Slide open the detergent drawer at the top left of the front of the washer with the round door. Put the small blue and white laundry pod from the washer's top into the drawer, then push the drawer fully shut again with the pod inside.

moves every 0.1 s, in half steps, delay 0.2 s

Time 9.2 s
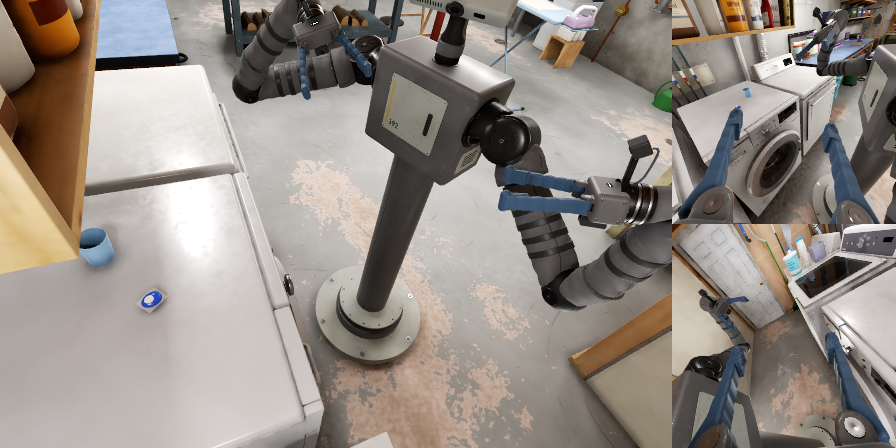C547 R506589434536535413409534476124e443636514 L579596370412525540546527585124e644661362

hold
L490514494496498500500
L476538486487496501491
L458566476475492501500
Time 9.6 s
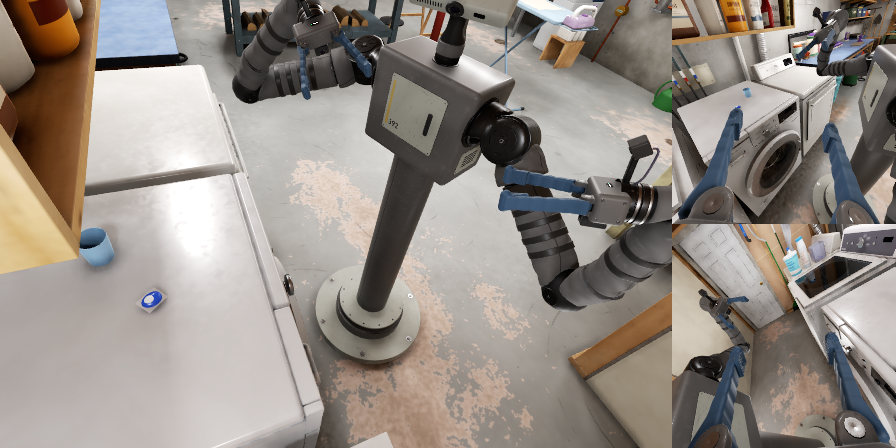C547 R506589434536535413409534476124e443636514 L579596370412525540546527585124e644661362

L445590469466490501484
L437604462460486502500
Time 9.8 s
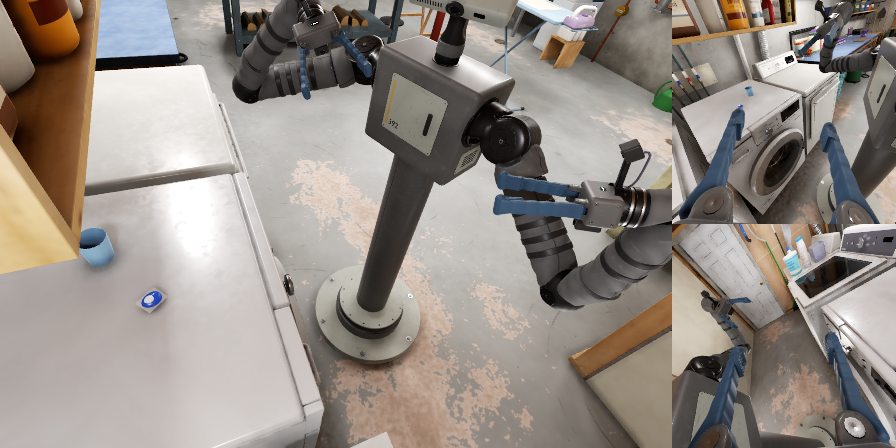C547 R506589434536535413409534476124e443636514 L576600369411527538545531584115e644662363

L433608460458486503488e505560562
L433610460457486502500e502558564
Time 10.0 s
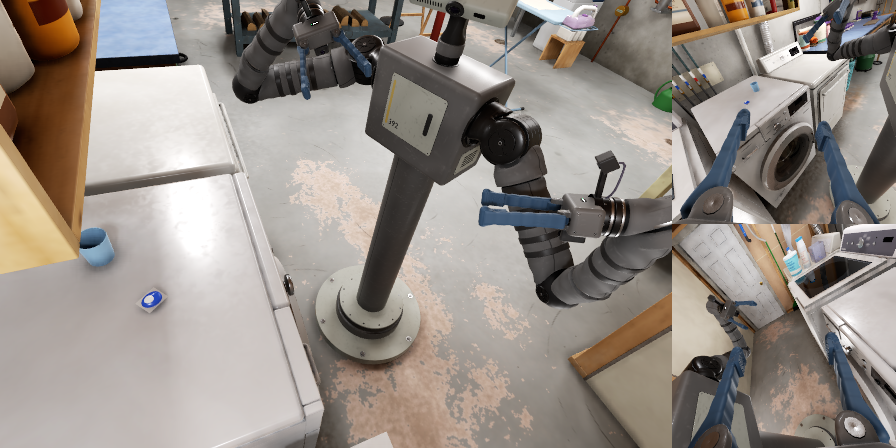C547 R506589434536535413409534476124e443636514 L573606366410529533543538582103e645666366

L433610460457486502487e501556566
L433610460457484502500e500554572
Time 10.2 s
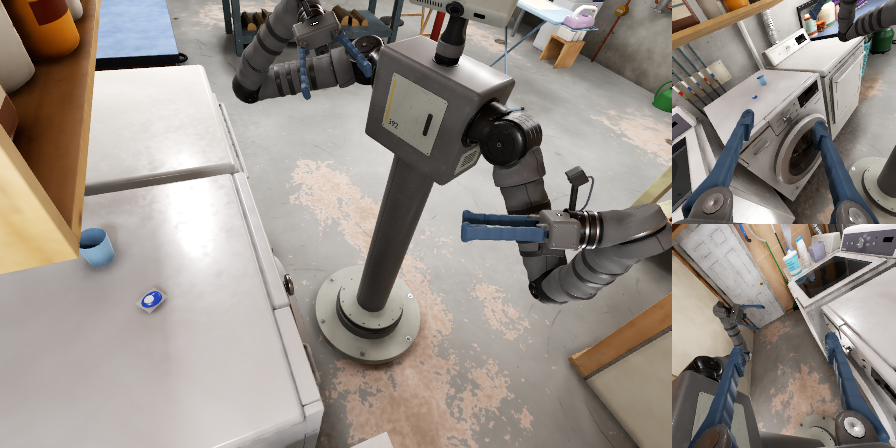C547 R506589434536535413409534476124e443636514 L565618362408532524538551577092e646672372

L433608460457484502487e496554574
L433608460457484502500e493552576
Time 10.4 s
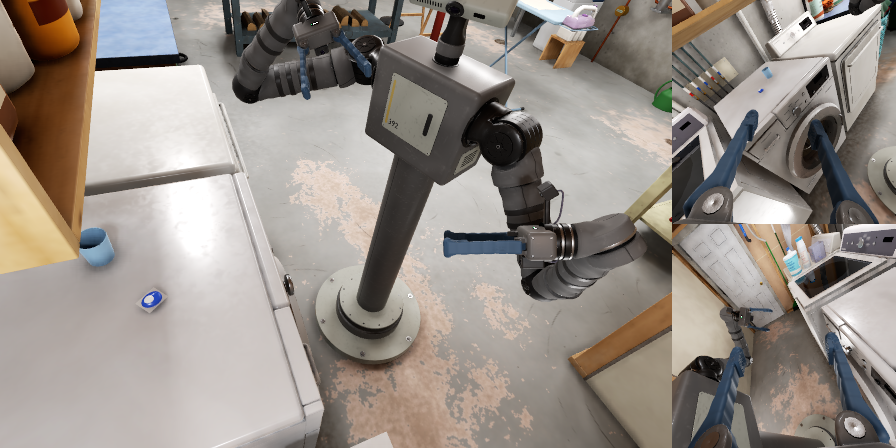C547 R506589434536535413409534476124e443636514 L559627359407534516535560572079e646677378

L432608458457486502488e487550579
L432608458457486502500e482550582
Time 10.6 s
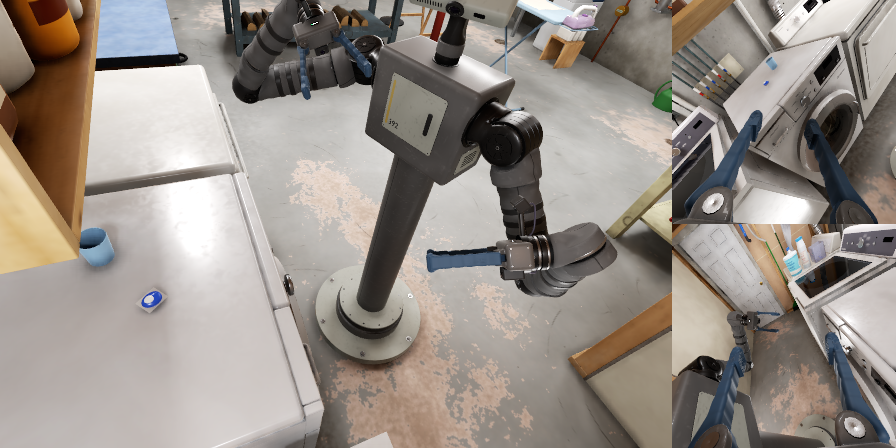C547 R506589434536535413409534476124e443636514 L553637355407535508531569565067e645682384

L432608458457484502487e475548586
L433608460457484502500e469546587
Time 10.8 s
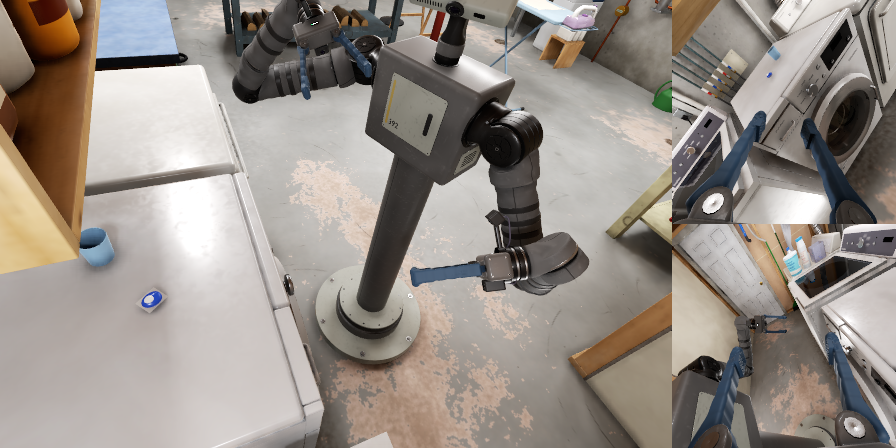C547 R506589434536535413409534476124e443636514 L547646352406535500529577557056e644686391

L433608460457484502487e463544588
L432608458457484502500e455540586
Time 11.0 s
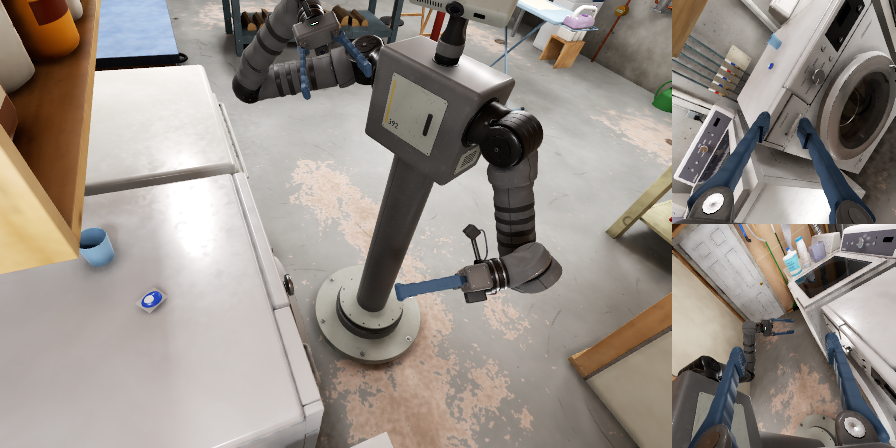C547 R506589434536535413409534476124e443636514 L542655348406534492526584547043e642690398

L429606457457484502500e446536582
L425602458457486502500e439532574
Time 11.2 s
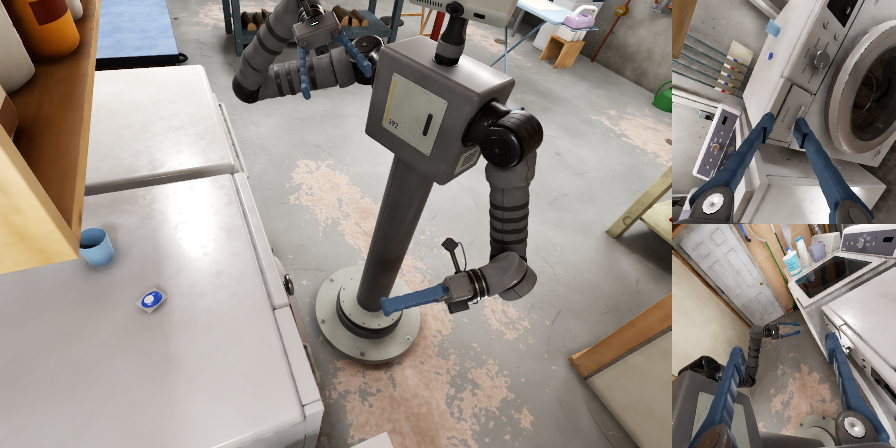C547 R506589434536535413409534476124e443636514 L537662345406532485524589540032e639694405

L421598458457486502500
L415592456464488502500
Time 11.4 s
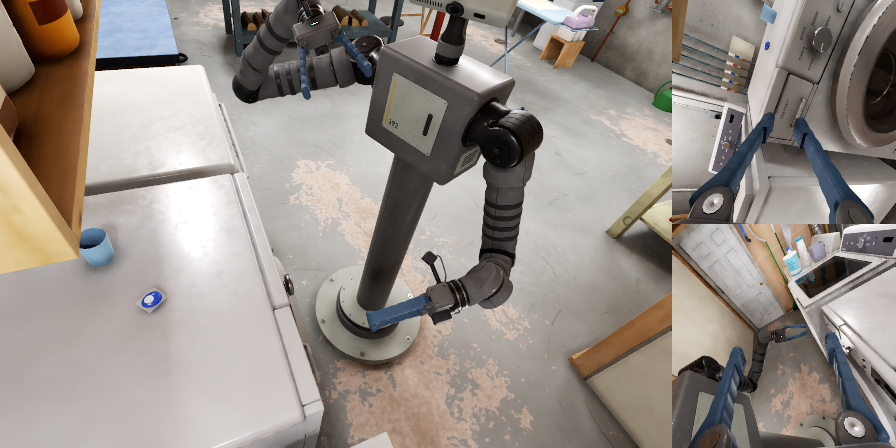C547 R506589434536535413409534476124e443636514 L530674341407528476522594526031e635697412

L408586456475490501500
L409570458e420510497
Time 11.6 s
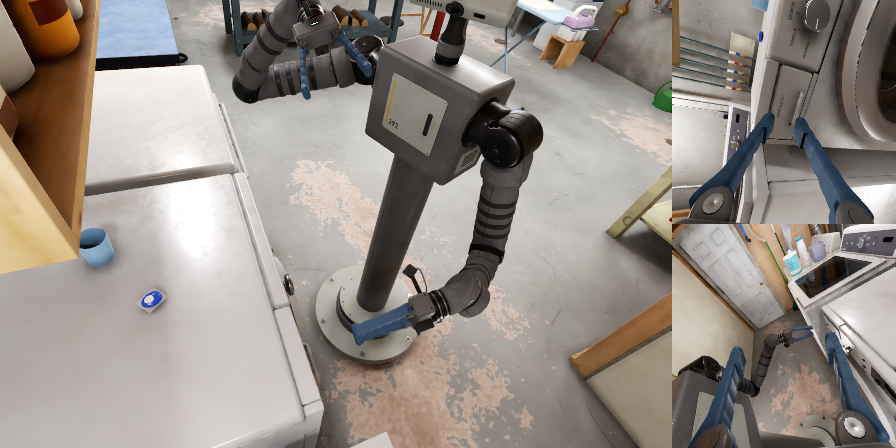C547 R506589434536535413409534476124e443636514 L523682337408524469520597515031e630700418

L416552463
L430534471
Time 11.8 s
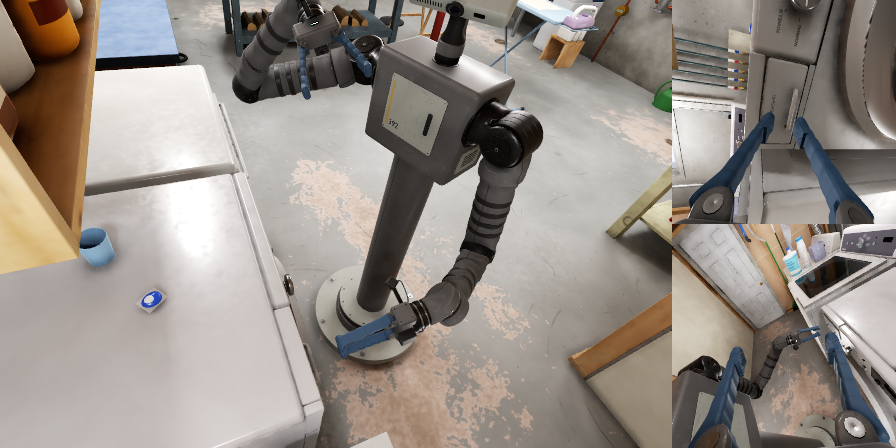C547 R506589434535535413409534476124e443636514 L515690333409521465519598508031e624701420

L445522476
L463512484
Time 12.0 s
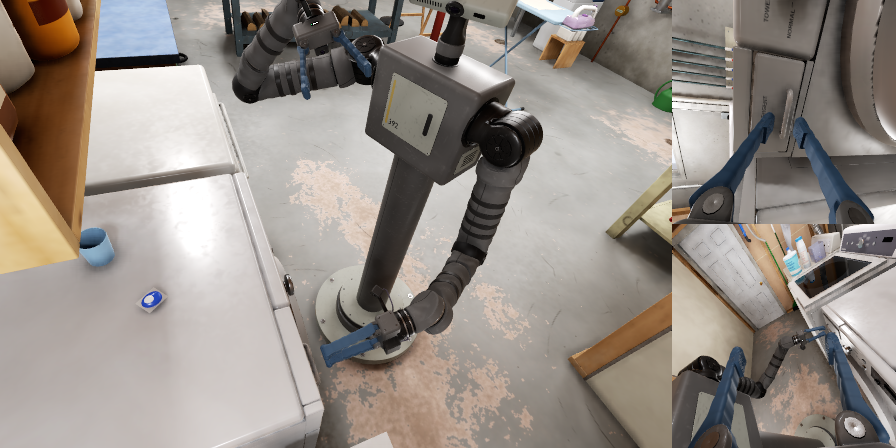C547 R506589434535535413409534476124e443636514 L509693331409521465519598507031e617701418

hold
hold
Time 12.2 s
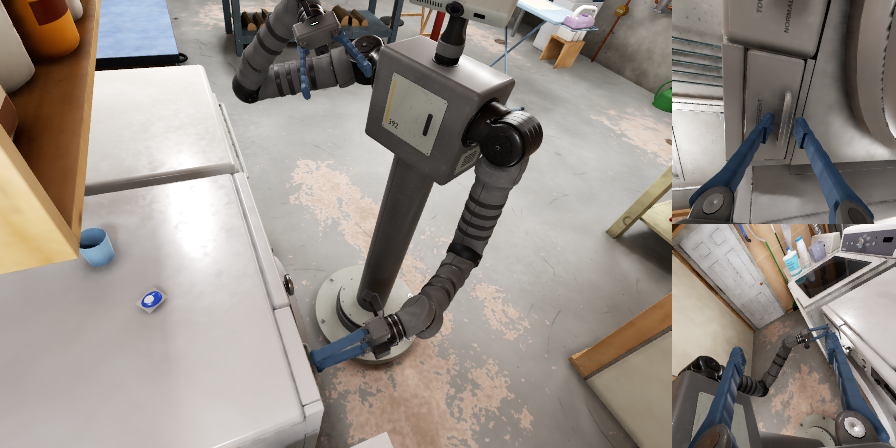C547 R506589434536535413409534476124e443636514 L504695328409521464519598507031e613701416

hold
L499500498500500500469
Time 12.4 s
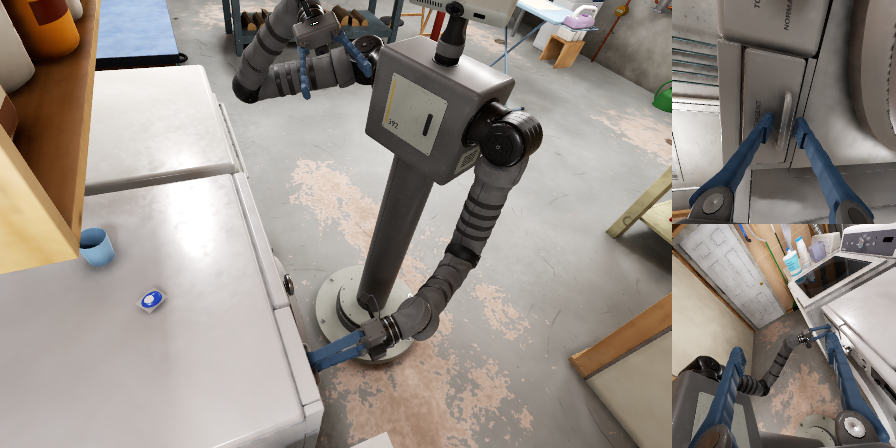C547 R506589434536535413409534476124e443636514 L502696328409521464520598508031e611701415

L497500499
L495500499
hold
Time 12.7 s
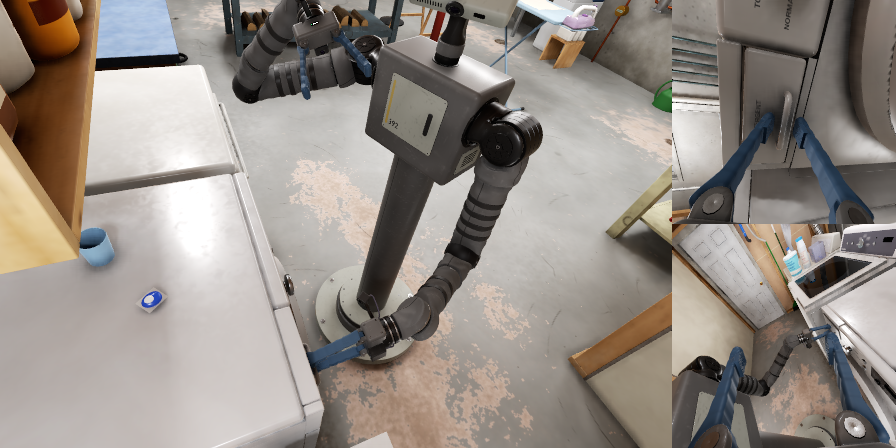C547 R506589434536535413409534476124e443636514 L502696327409521464520598508031e611701415

hold
hold
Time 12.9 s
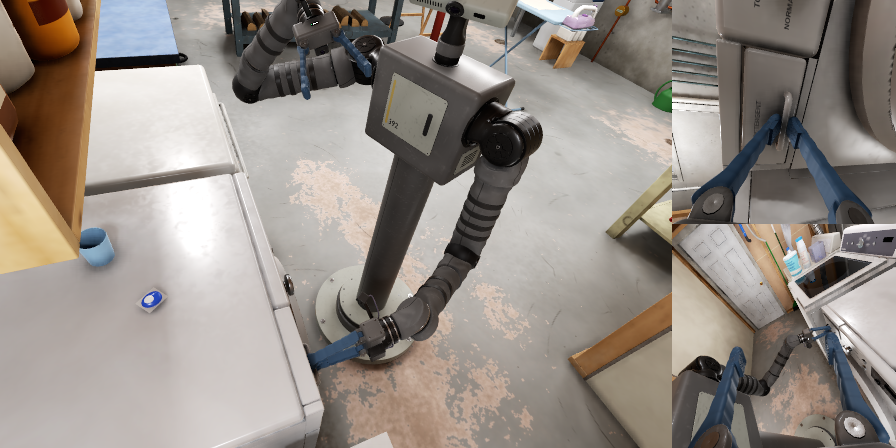C547 R506589434536535413409534476124e443636514 L501696327409521464520598508010e610701415

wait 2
L523500508
L548500519e537504527
L578500531
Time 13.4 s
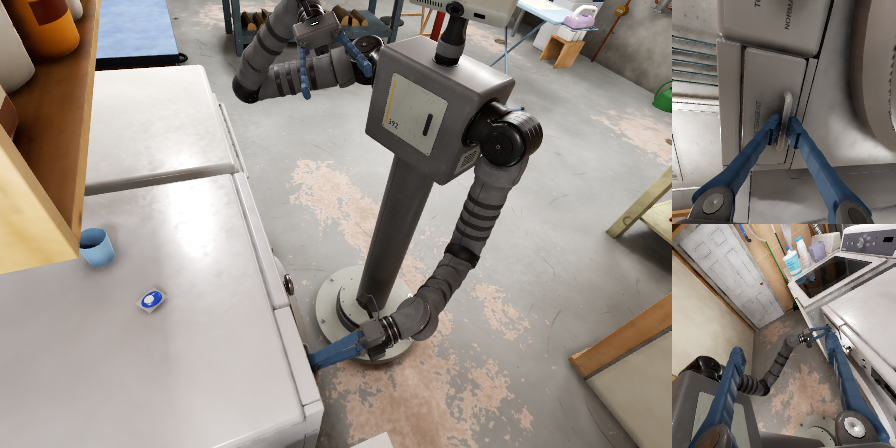C547 R506589434536535413409534476124e443636514 L501696327409521464520598508009e610701415

L595500538
L601500539e587494551
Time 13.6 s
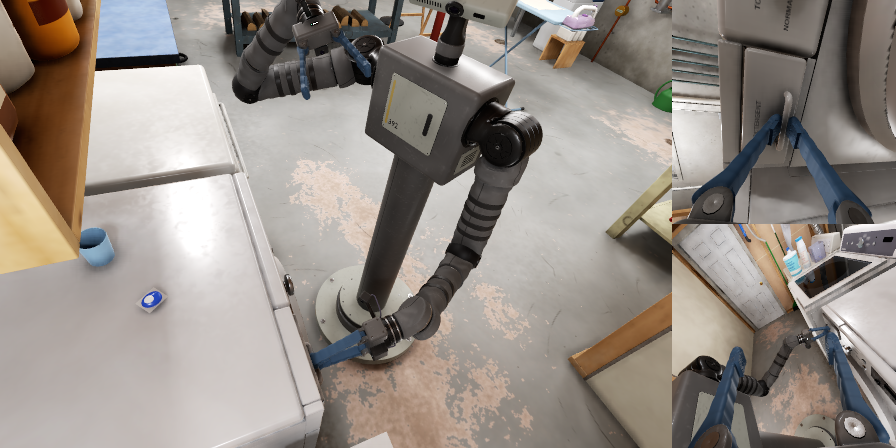C547 R506589434536535413409534476124e443636514 L504696328409521464520598508009e613701416

L602500541
L601500539
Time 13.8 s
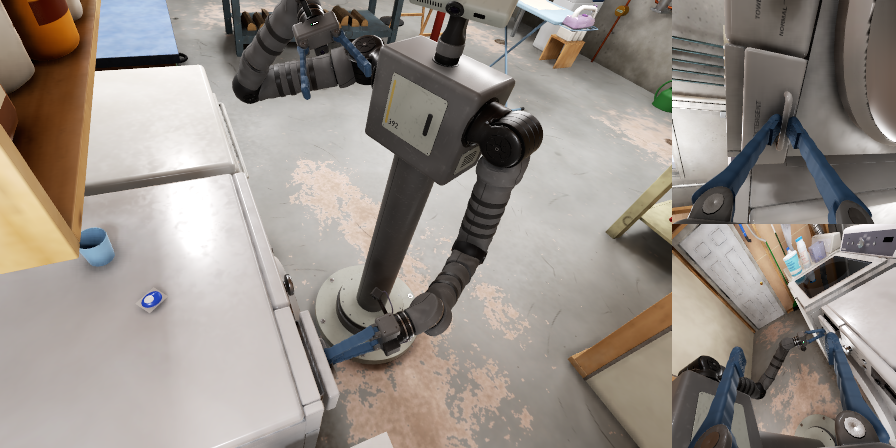C547 R506589434536535413409534476124e443636514 L512696332409521464519598508009e620702421

L595500538
L581500532e565482546
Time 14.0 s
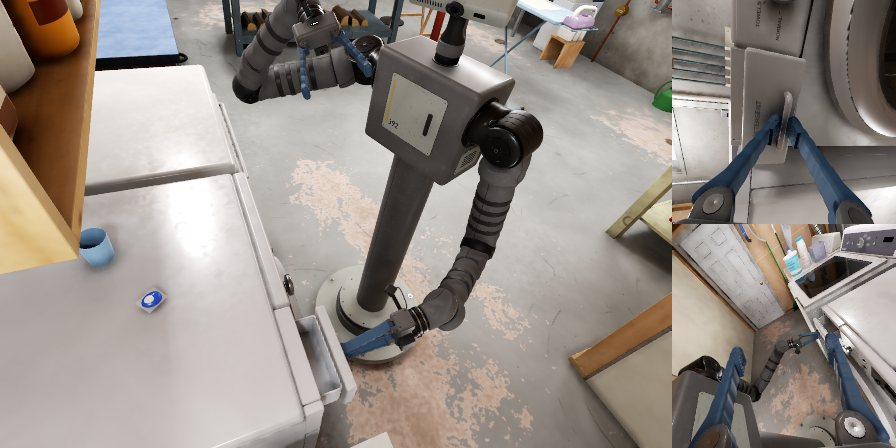C547 R506589434536535413409534476124e443636514 L521696335409521464519598508009e627701425

L560500523
L536500514
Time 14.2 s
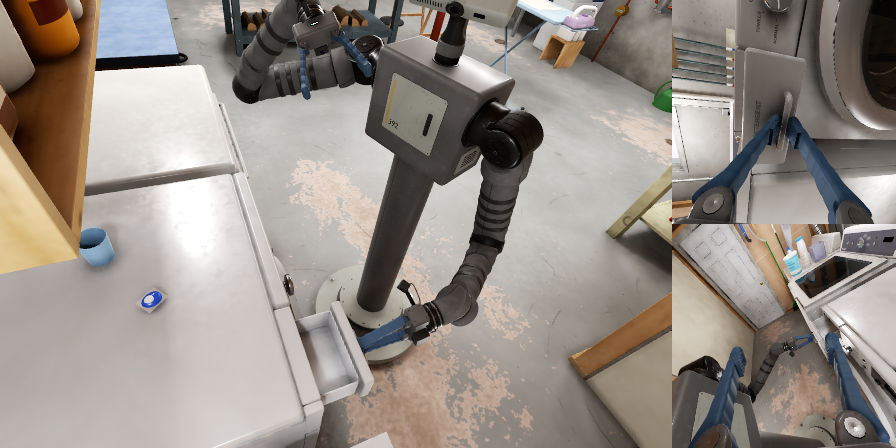C547 R506589434536535413409534476124e443636514 L527696338409521464519598508009e635699430

hold
hold
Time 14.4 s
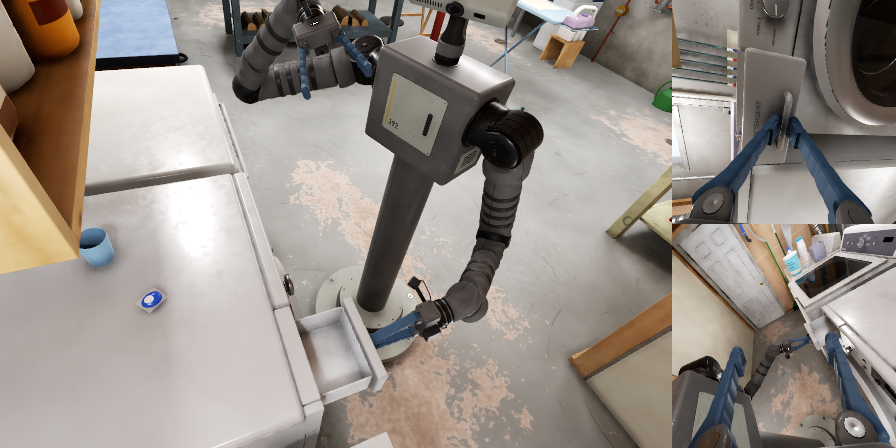C547 R506589434536535413409534476124e443636514 L535696341409521464519598508009e640698433

hold
R480516481505506501496
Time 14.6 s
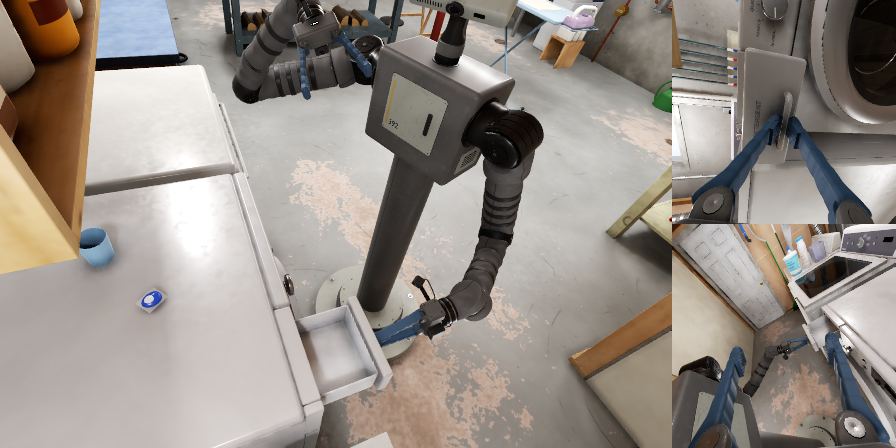C547 R506589434536535413409534476124e443636514 L537696342409521464519598508009e641697434

R459532461510514506488
R436550440517520509500
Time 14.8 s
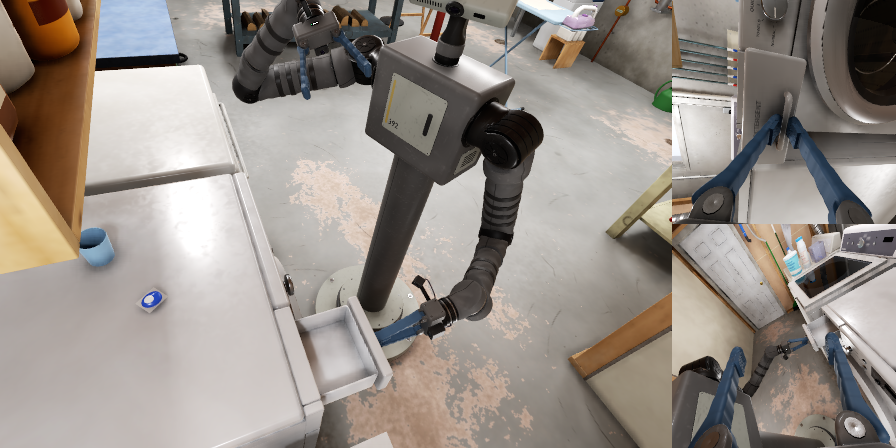C547 R506589434536535413409534476124e443636514 L537696342409521464519598508009e641697434

R423562426522526510485
R413568421523528512500e495476499
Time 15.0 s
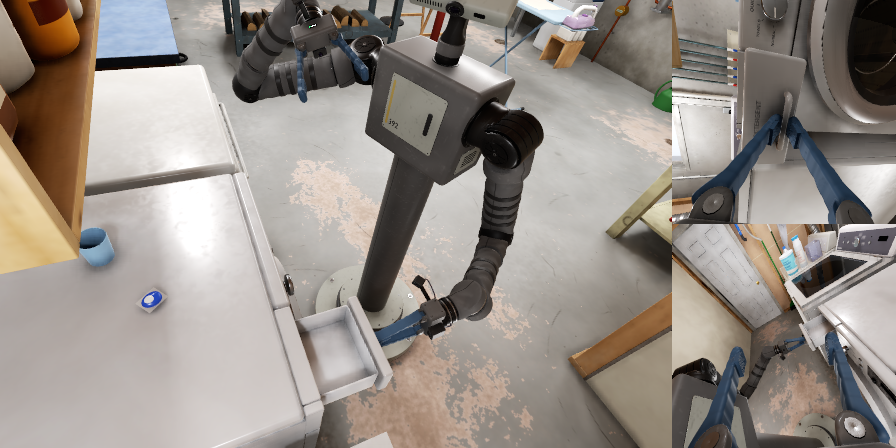C547 R503591432533537413408533480119e443635515 L537696342409521464519598508009e641697434

R411570417523530512491
R409572418523530512500
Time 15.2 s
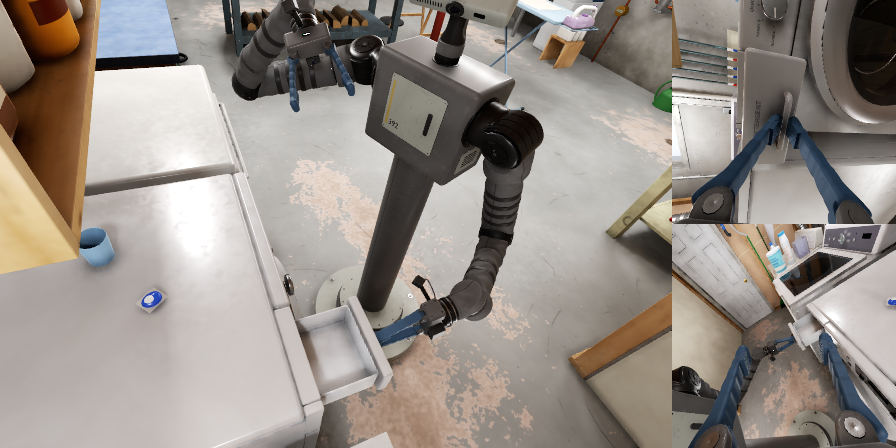C547 R499595427528542413406532486107e442634516 L537696342409521464519598508009e641697434

R409572418525532511491
R409572418525532511500
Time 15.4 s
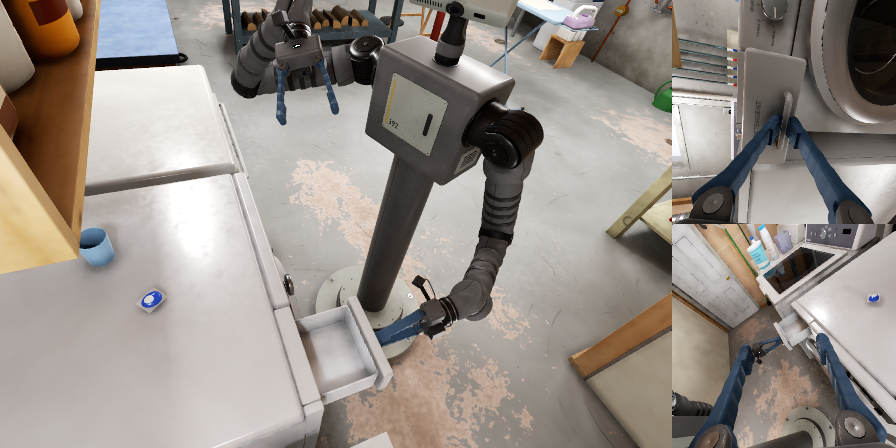C547 R490602418517550415404529498095e442632515 L537696342409521464519598508009e641697434

R409570418523532512491
R409570418524530514500
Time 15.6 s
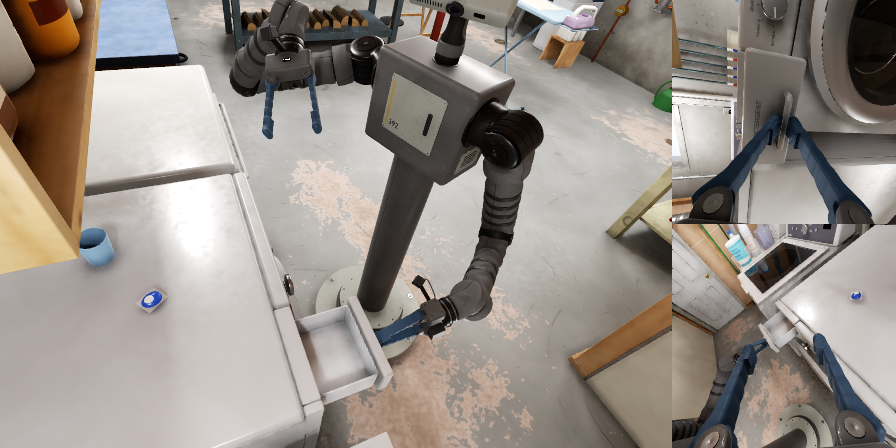C547 R484607413510555417404526506090e441629513 L537696342409521464519598508009e641697434

R409570418524530514492
R411570417524530514500e506454441
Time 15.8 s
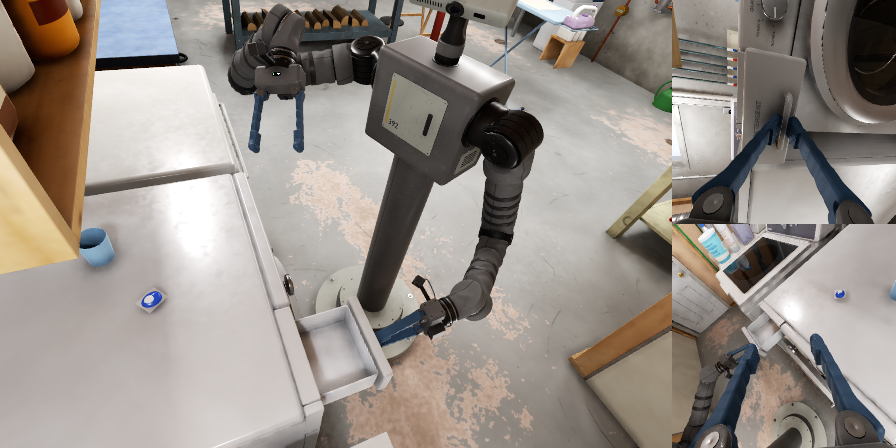C547 R476613406501562421404523516081e441626510 L537696342409521464519598508009e641697434

R411570417523532512491e507436443
R409568418523532512500e509424439
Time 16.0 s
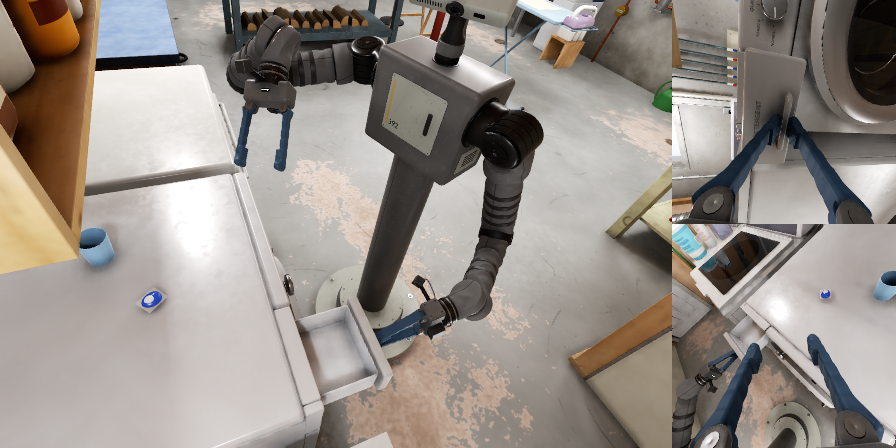C547 R468619398492567426405517526073e441624505 L537696342409521464519598508009e641697434

R410566420521530513496e517432433
R410566420515522510500e521462432
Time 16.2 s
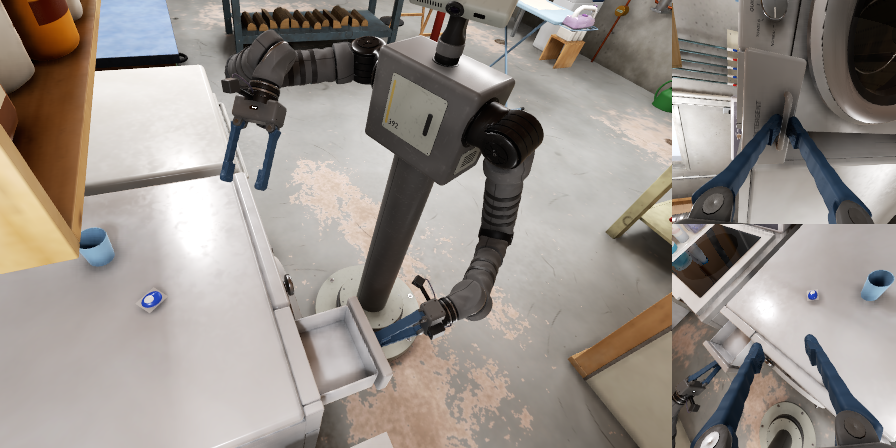C547 R461625391483572432407512535065e442619500 L537696342409521464519598508009e641697434

R411568417508512507500e521484440
R413568416e523508443
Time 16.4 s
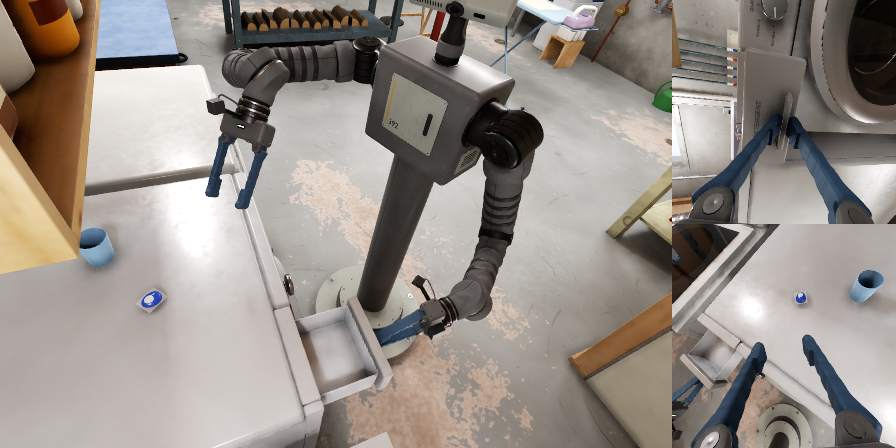C547 R451633382473577442412504546057e443612494 L537696342409521464519598508009e641697434

R415566415
R417566416
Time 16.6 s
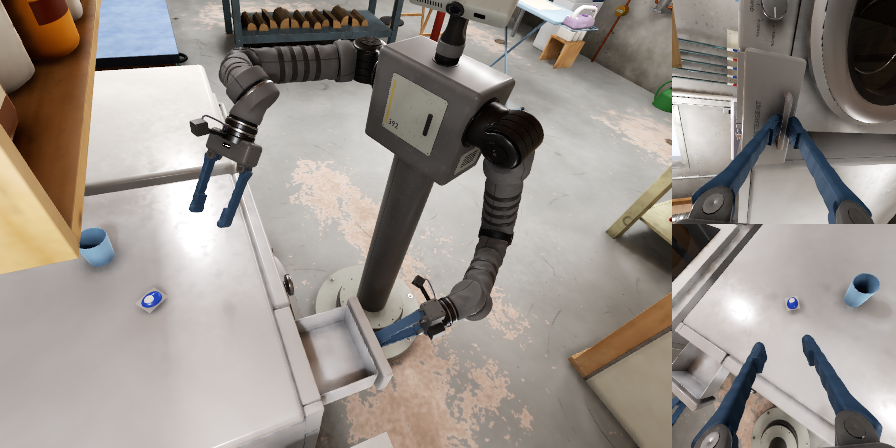C547 R445637377469578445413501550057e445610489 L537696342409521464519598508009e641697434

R422564420
R434554434
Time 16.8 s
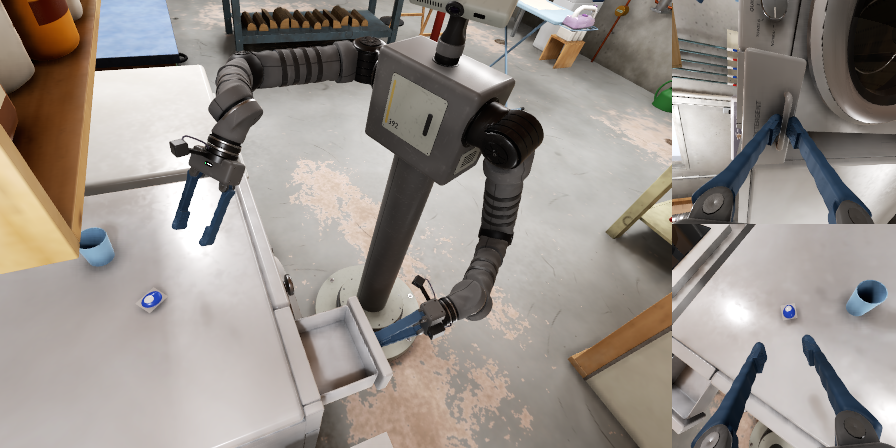C547 R436645368469579447414500551057e447612483 L537696342409521464519598508009e641697434

R451540450
R470522469
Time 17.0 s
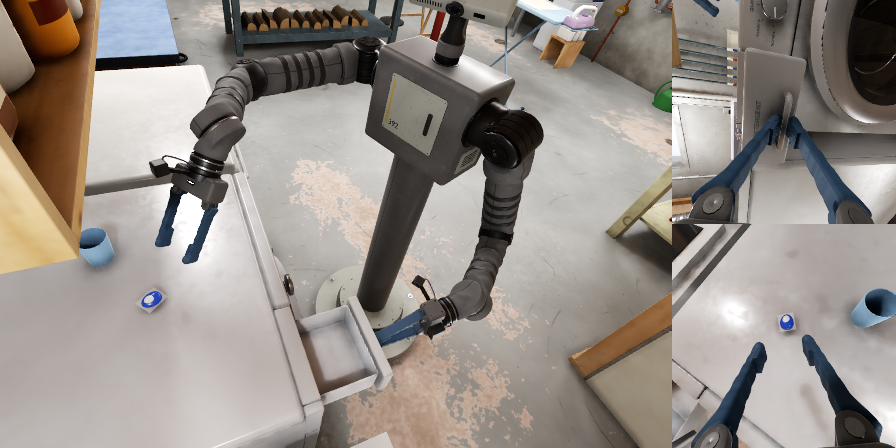C547 R429650360469579447414500551057e450615477 L537696342409521464519598508009e641697434

R487510485
hold
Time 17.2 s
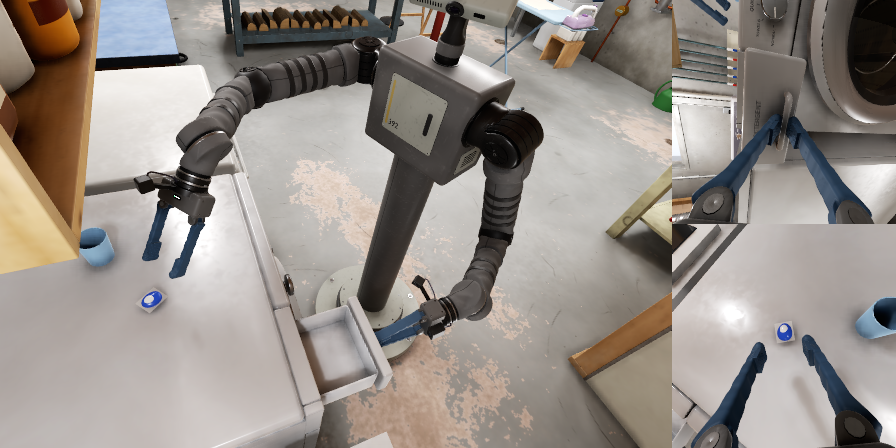C547 R424654356469579447414500551057e453616472 L537696342409521464519598508009e641697434

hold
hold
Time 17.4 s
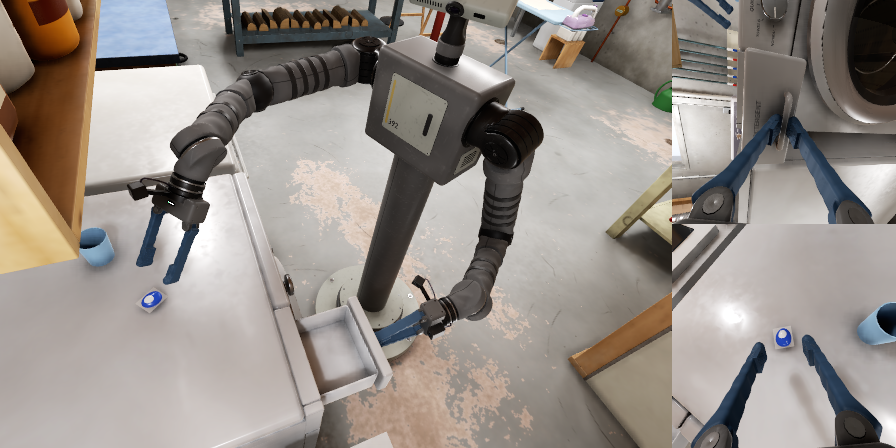C547 R422656354468578446414500551057e455617471 L537696342409521464519598508009e641697434

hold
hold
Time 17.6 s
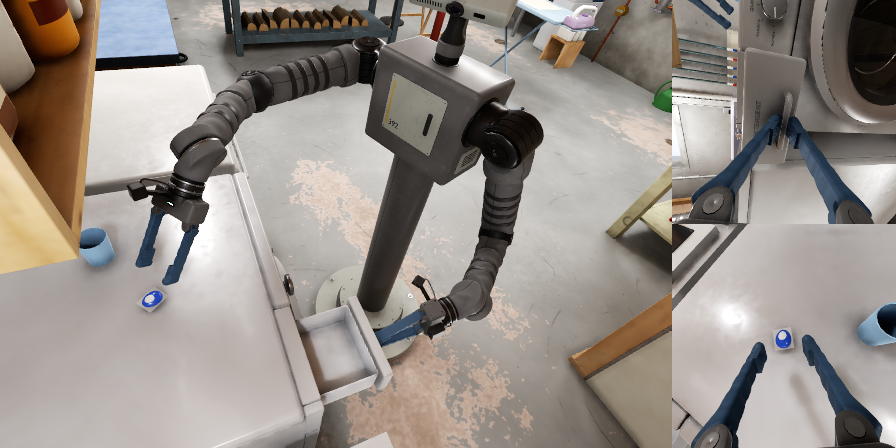C547 R422656354468578446414500551057e455617471 L537696342409521464519598508009e641697434

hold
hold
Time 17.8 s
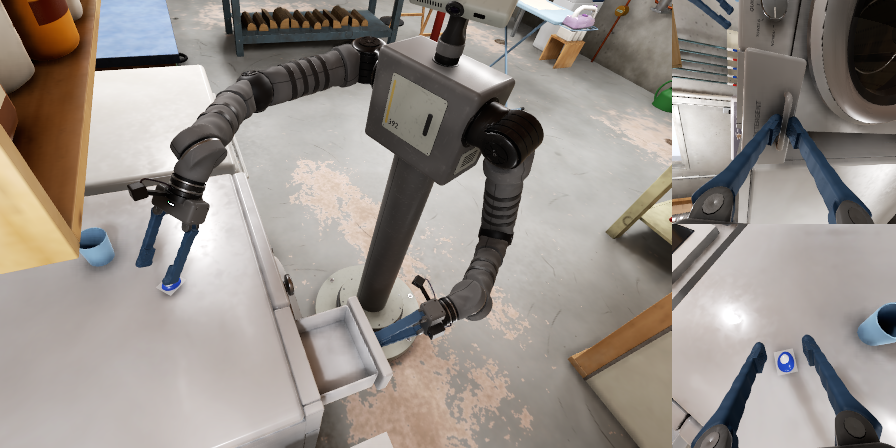C547 R422656354468578446414500551057e454617471 L537696342409521464519598508009e641697434

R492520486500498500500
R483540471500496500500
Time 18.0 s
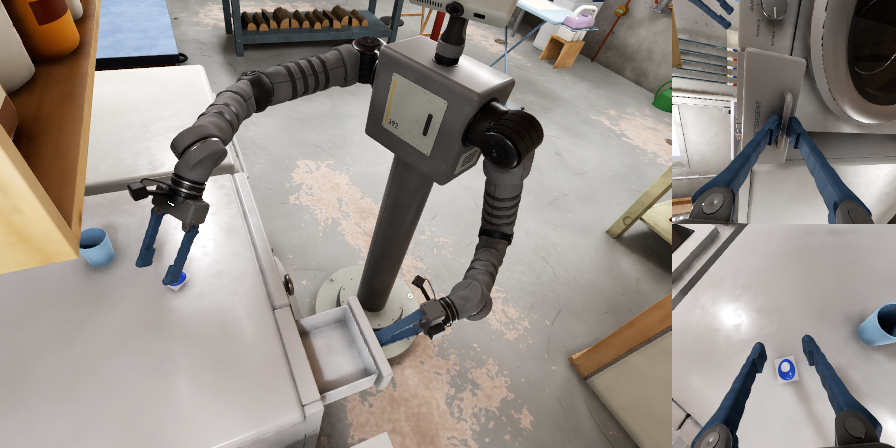C547 R422656354468578446414500551057e454617471 L537696342409521464519598508009e641697434

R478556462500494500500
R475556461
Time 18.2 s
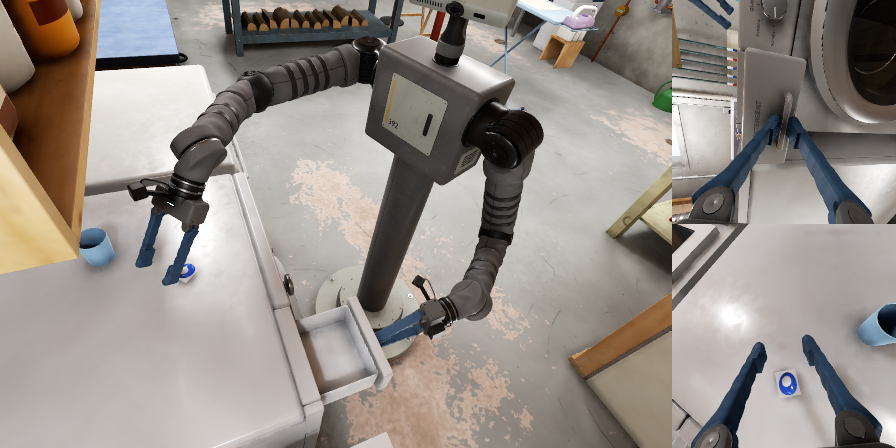C547 R422656353468578446414500551057e455617470 L537696342409521464519598508009e641697434

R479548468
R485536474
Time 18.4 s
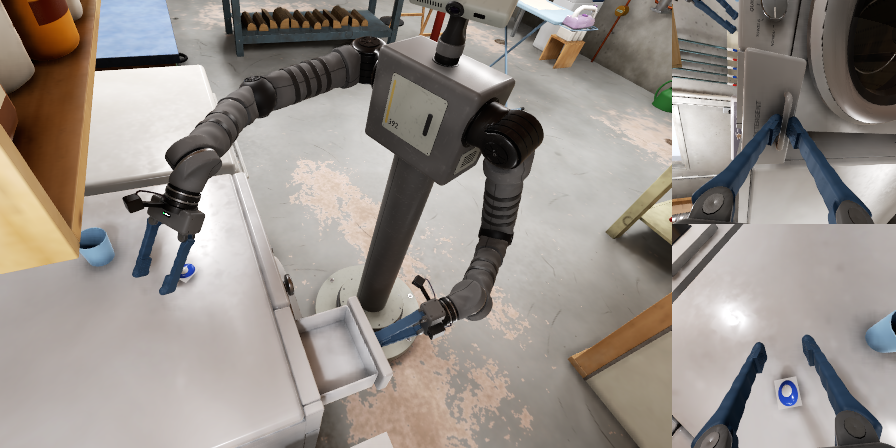C547 R420661350469578446413500549057e458619466 L537696342409521464519598508009e641697434

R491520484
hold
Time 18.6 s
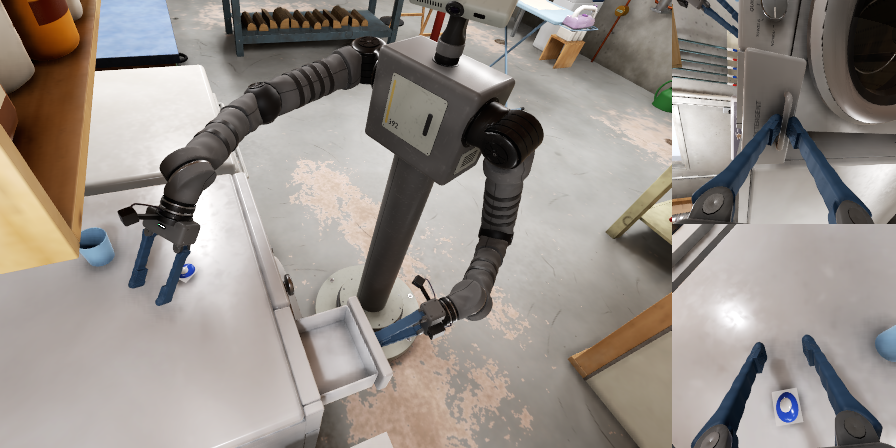C547 R418666347470578445413500548057e461621462 L537696342409521464519598508009e641697434

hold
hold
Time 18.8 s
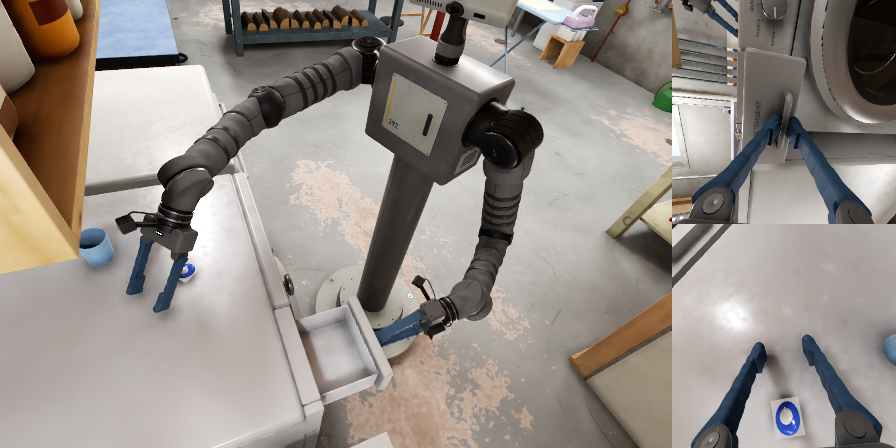C547 R417668345470578445413500548057e464621460 L537696342409521464519598508009e641697434

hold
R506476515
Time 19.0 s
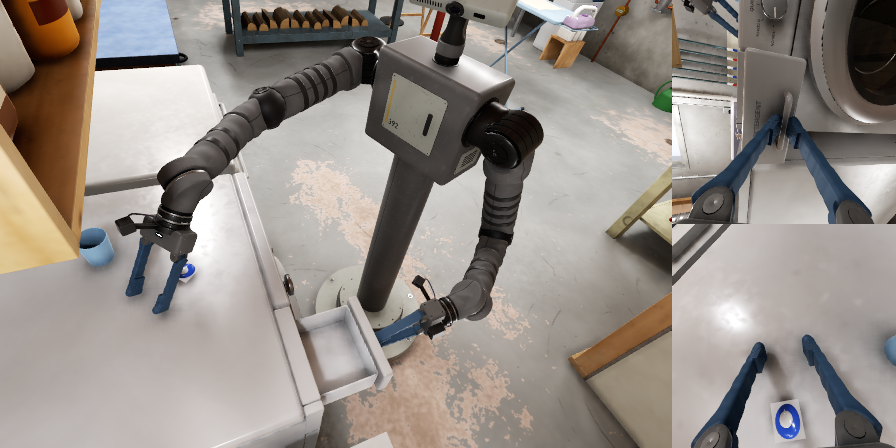C547 R417668345470578445413500549057e464621460 L537696342409521464519598508009e641697434

R517454529502498499500
R531446554512496493500
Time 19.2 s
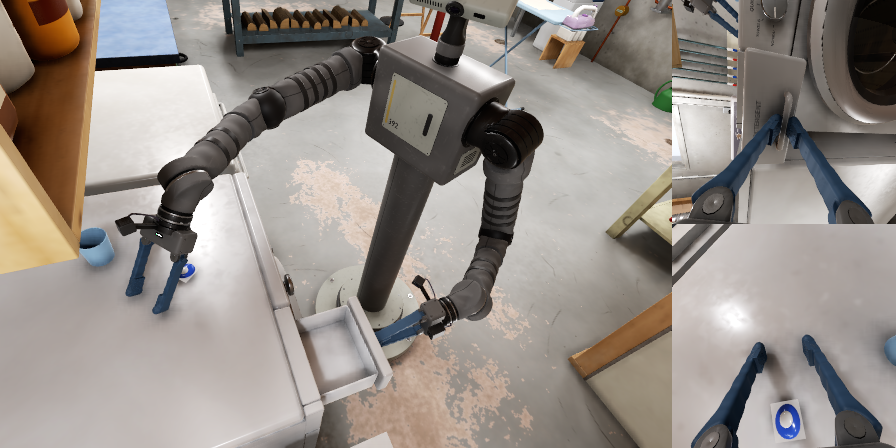C547 R417668345470578445413500549057e464622460 L537696342409521464519598508009e641697434

R545456571524494486500
R555476584531494482500
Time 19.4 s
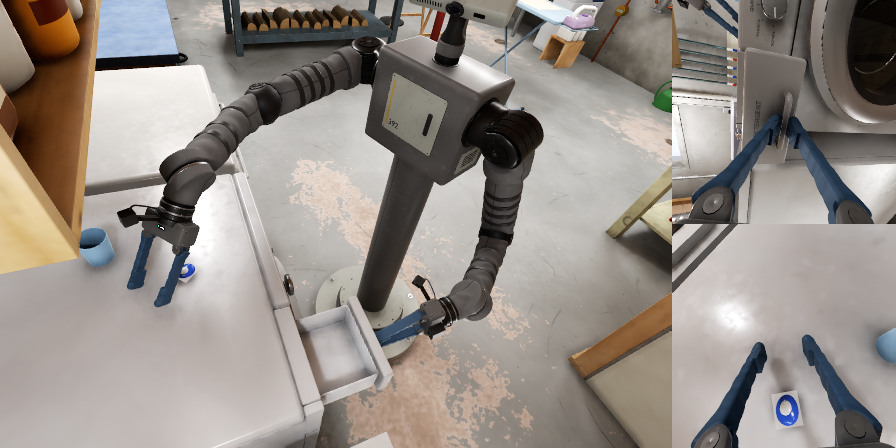C547 R418664348470578445412500548057e461621463 L537696342409521464519598508009e641697434

R557494587529496483500
R545524566521496488500
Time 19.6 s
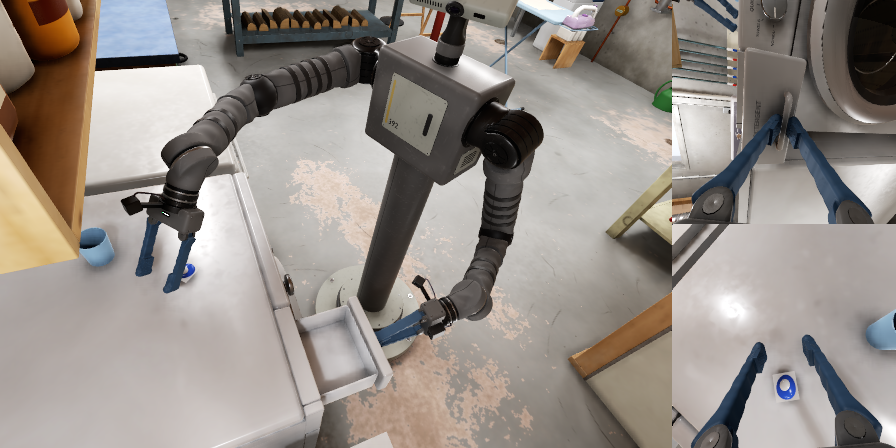C547 R422660354474583451412500547057e457617467 L537696342409521464519598508009e641697434

R527546540
R511554512
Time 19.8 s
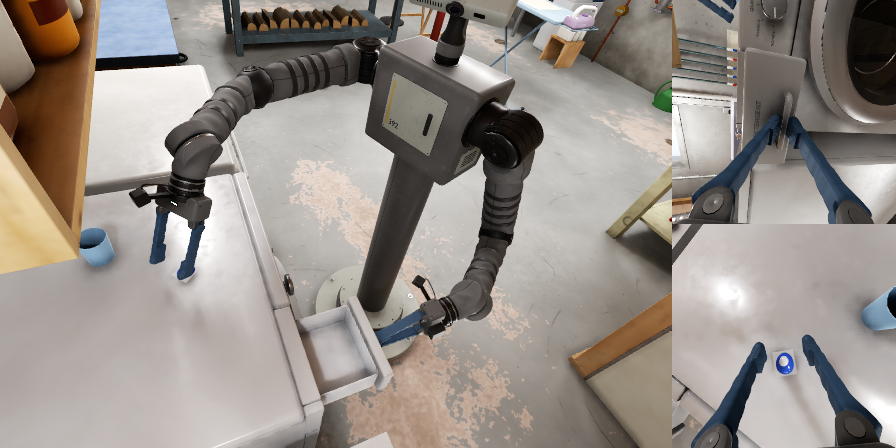C547 R427660362478588457411500546057e455614470 L537696342409521464519598508009e641697434

R501546497
R498528492
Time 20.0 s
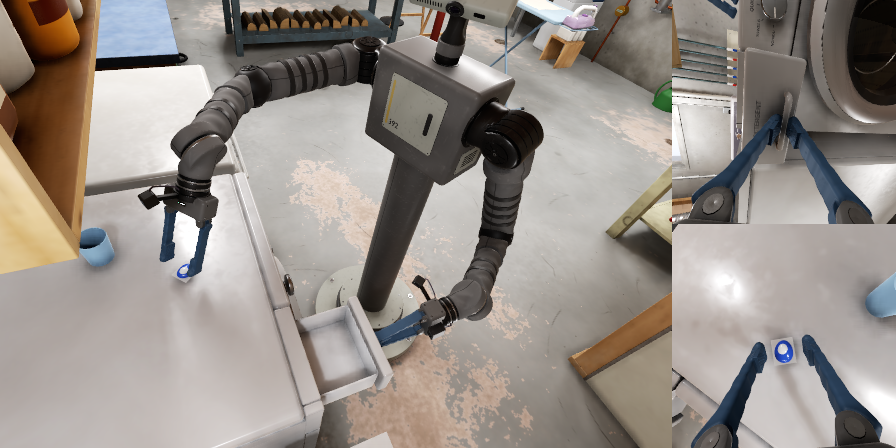C547 R429663364479589459411500545057e453615473 L537696342409521464519598508009e641697434

R500514496
hold
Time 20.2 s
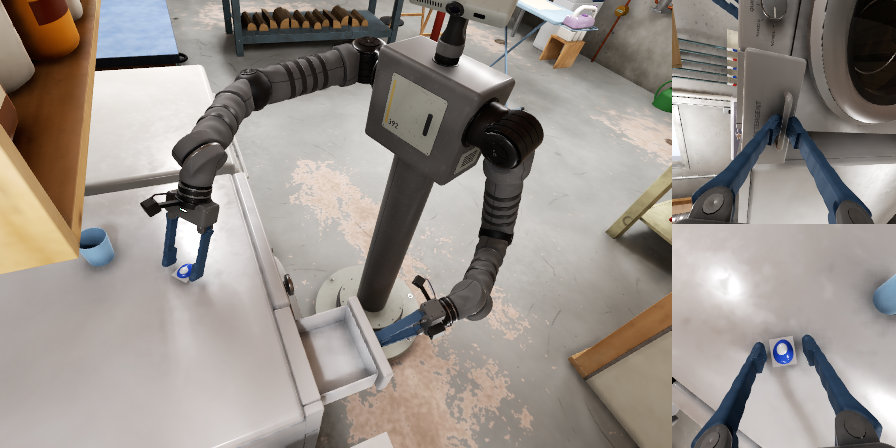C547 R429668364480589460411500545057e453617473 L537696342409521464519598508009e641697434

hold
R500500500500500500472
